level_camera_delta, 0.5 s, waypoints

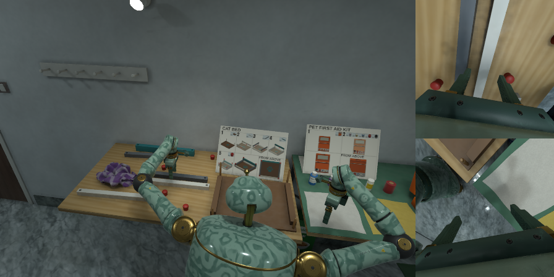R 541 856 814, 0 100 -1, 63 0 77, 110. L -201 944 1201, -1 100 -2, -15 -2 -99, 60. Base. Camera 1834, 0 51 86, 100 0 0

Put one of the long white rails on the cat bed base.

R500500500 L500572499501500499500 B500500500
